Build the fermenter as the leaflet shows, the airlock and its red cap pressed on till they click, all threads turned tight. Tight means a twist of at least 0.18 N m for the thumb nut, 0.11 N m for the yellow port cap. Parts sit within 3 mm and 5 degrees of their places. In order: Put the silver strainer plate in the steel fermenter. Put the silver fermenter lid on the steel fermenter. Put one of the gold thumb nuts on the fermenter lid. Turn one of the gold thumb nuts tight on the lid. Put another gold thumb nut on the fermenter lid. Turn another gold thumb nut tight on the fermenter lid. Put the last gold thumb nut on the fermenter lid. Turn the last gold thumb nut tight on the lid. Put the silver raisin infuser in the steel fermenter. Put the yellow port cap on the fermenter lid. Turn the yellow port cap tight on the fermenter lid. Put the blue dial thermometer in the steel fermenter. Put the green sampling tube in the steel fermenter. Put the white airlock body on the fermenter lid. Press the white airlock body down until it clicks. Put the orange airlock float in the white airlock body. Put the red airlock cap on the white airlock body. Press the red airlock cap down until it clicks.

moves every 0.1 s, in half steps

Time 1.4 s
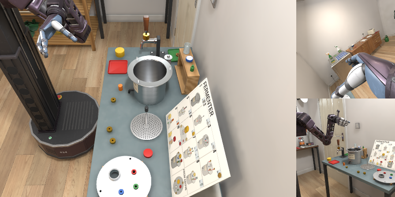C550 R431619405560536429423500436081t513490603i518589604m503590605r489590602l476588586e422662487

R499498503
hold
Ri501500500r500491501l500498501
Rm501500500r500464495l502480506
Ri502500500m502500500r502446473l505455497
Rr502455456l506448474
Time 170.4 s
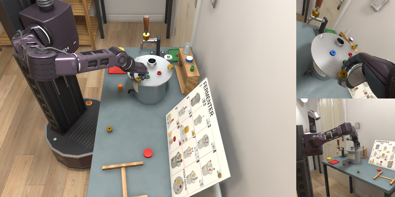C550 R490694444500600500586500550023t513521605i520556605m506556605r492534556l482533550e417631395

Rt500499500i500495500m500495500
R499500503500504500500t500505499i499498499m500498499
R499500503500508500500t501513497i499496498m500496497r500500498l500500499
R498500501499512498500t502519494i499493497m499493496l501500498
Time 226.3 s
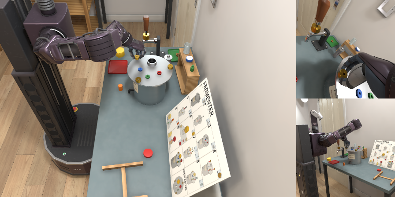C550 R487694482499600500597501523019t511523604i520555605m505554605r492534551l483533546e462623414

R499500503500606500500i499492498r500500498l500500498e494404643
R499498503497610499500r500500498e481408652
R500498500497610499500e485446630
R500498500498610501500e487470611
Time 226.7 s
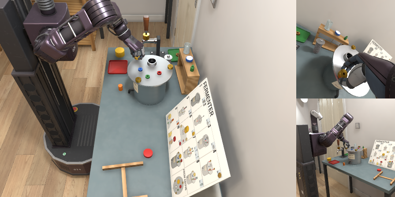C550 R487694482500600500588500453019t511523604i520554605m505554605r492533549l482533544e460608441

R500498500500608500500r500501499l500501499e487484597
R501498502500608500500
R501498502500608500500e506514557
R500498500501604502500e501512553
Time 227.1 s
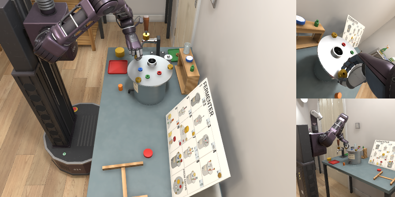C550 R487694482500600500535500406019t511523604i520554605m505554605r492534548l482534544e460608456

R501498502500574500500r500501499l500501499
R501498502502536499500e495500522
R500498500502510499500
Rt506517494i498492497r499501499
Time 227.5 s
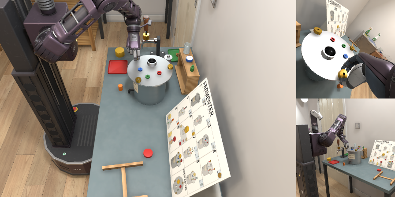C550 R486694482500600500502500400019t511523604i520554605m505554605r492535547l482535543e459608462

hold
Rt504511497i499495498m500496498r500501500
R500498500501496502500t500502500i500499500m500499500r501500500
R500498500501478502500t499498500i501502500m500502500e505502482
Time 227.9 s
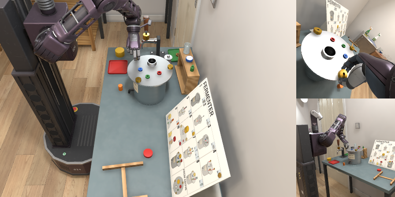C550 R486694482500600500503500400020t512522604i520555605m505554605r492536547l482535543e459608462

R500500500501440502500t499497500i500504500m500504500r500499500e508500458
R501500502502408499500t500494500i500507500m500508500r500499501l500499501
R501500502502390499500t501494500m500508500r500498503e484474454
R499498503500388500500m500505500r500499505l500498504
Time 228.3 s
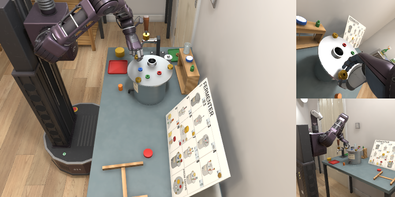C550 R487694482500600500553500415032t511516604i520561605m505561605r492534548l482534543e459606454

R497498504498388501500t501499500l500499503e493488426
R497500504501388502500e512518392
R499500503503388501500r499500502l501500504e512534374
R500500500502390499500r499500503
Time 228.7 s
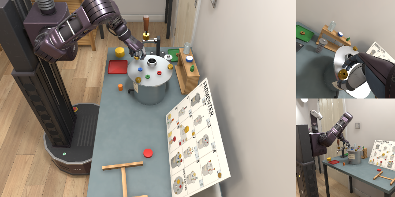C550 R487694483499600500597501477035t512515604i520562605m505563605r492534552l482533547e459608435

R499500503502390499500e494548374
R499500503500390500500r500500502e491564373
R501500502500392500500e488566388
R500500500500396500500e483548419
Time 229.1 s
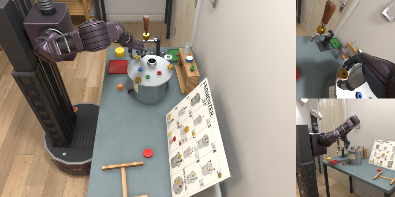C550 R486694483499600499587501549035t512515604i520562605m505563605r492534555l482533550e457618412

R499500503502408499500
R499498503502420499500e489510477
R502498504501432497500e498526479
R502498504501458497500
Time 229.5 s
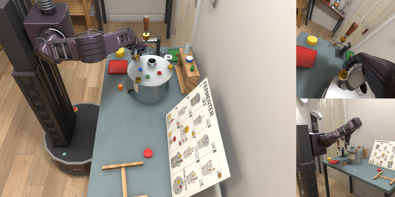C550 R486694483500600500548500588035t512515604i520562605m505563605r492534555l482533550e455622405

R500500500500482500500
hold
hold
Rt500501500i500499500
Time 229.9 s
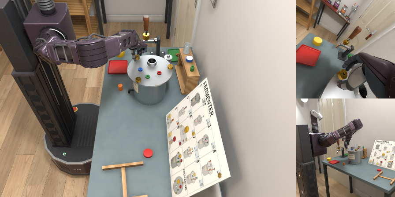C550 R487694483500600500540500591034t512515604i520562605m505563605r492534555l482533550e456625404

R499500503t500505500i500495500m500496500
R499500503500502500500e502510495
Rt500505500i500495500m500496500e503516492
R498500501499504498500t500504500i500495500m500496500
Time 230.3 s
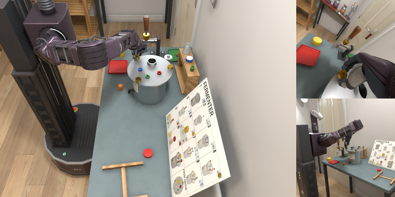C550 R487694483500600500541500591025t512520604i520557605m505559605r492534555l482533550e456626403

Rt500499500i500495500m500496500
R499498503500504500500i500495500m500496500
R499498503500506500500i499500500m500496500
R499500503500510500500m500496500
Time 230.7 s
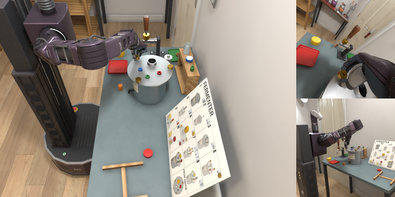C550 R487694483500600500545500589023t512519604i520555606m505555605r492534555l482533550e456626403

R498500501500518500500m500498500
R498500501500530500500t501506499i500495499e500500500
R498500501498554501500t501511498i500493498m500496498r500500498l500500498e509516500
R498500501498578501500t502515496i499490497m500494497
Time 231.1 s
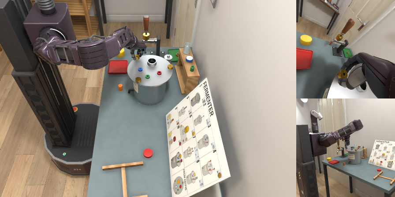C550 R487694483499600499567501574020t512521604i521554605m505555605r492534554l482533549e456626404

R500500500500596500500t502512497i499492498m500493497r500500497
R498500501501604497500t502513497i498491498m500493497l500500498e530482561
R498498501499606498500t502514496i498490497m500492497r500500498e529458588
R499498503500608500500t502515496r500500498l501500498e516424619
